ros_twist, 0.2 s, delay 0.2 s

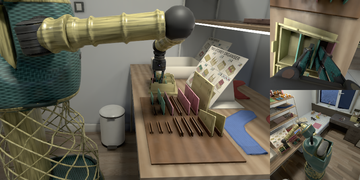R 655 87 55, 1 -1 -100, -96 29 -1, 17. Base. Camera 299 -1028 460, 17 91 -37, 98 -18 1

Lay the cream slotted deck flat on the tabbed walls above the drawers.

twist: {linear: {x: -0.001, y: 0.003, z: 0.043}, angular: {x: 0.00, y: 0.00, z: 0.00}}
gripper: {position: 0.022}
cmd_vel: {linear: {x: 0.000, y: 0.000}, angular: {z: 0.00}}
